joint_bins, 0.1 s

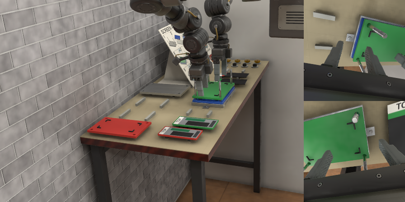R joints 85 13 -111 108 -66 -11 -8, 427 -82 79, -1 7 -100, 19 -98 -7, 99. L joints 90 23 -122 120 -45 -18 8, 408 108 82, 5 -26 -96, 18 -95 26, 47. Torso joints 804. Base. Camera -284 1344 569, 57 -75 -35, -81 -58 -9

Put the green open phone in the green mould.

129 136 126 131 127 128 122 221 130 135 125 135 121 126 128 134 128 128 128 128
